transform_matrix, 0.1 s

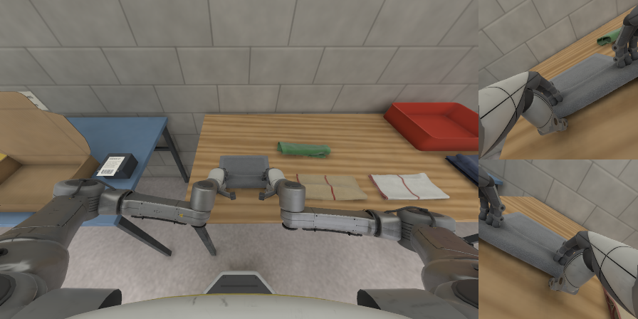R 525 -120 26, 21 14 -97, 98 0 22, 38, tips 14 24 134, 25 78 135, 6 78 135, -11 79 131. L 527 64 24, 21 -15 -97, -98 1 -21, 39, tips 14 -23 134, 25 -78 135, 6 -78 136, -12 -79 131. Base. Head 0 49. Camera 133 0 644, 66 0 -75, 0 -100 0
right matrix: -0.028 0.977 0.213 0.525 0.990 -0.002 0.139 -0.120 0.136 0.215 -0.967 0.026; gripper: 0.038; thumb: 0.014 0.024 0.134; index: 0.025 0.078 0.135; middle: 0.006 0.078 0.135; ring: -0.011 0.079 0.131
left matrix: -0.039 -0.977 0.211 0.527 -0.989 0.008 -0.146 0.064 0.141 -0.214 -0.966 0.024; gripper: 0.039; thumb: 0.014 -0.023 0.134; index: 0.025 -0.078 0.135; middle: 0.006 -0.078 0.136; ring: -0.012 -0.079 0.131
base: 0.000 0.000 0.000
head: 0.001 0.848

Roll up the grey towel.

right matrix: -0.028 0.977 0.213 0.525 0.990 -0.002 0.140 -0.120 0.137 0.215 -0.967 0.022; thumb: 0.014 0.023 0.134
left matrix: -0.038 -0.977 0.211 0.527 -0.989 0.007 -0.146 0.065 0.141 -0.215 -0.966 0.021; index: 0.024 -0.078 0.135
